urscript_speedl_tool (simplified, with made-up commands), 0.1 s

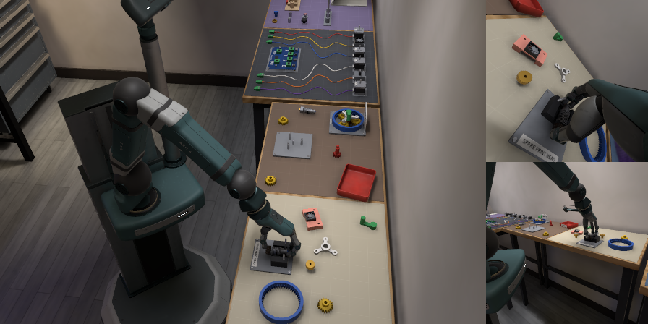R 40 1077 793, -11 98 -14, 96 8 -25, 54, tips 16 12 125, 24 80 126, 6 82 125. Base. Camera 1117, -4 68 73, 100 5 0

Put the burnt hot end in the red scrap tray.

speedl(in_tool([-0.009, 0.002, -0.107, 0.00, 0.00, 0.00]), a=5)
rq_move(151)
set_thumb([0.000, 0.000, 0.000])
set_index([0.000, 0.000, 0.000])
set_middle([0.000, 0.000, 0.000])
set_base([0.000, 0.000, 0.00])
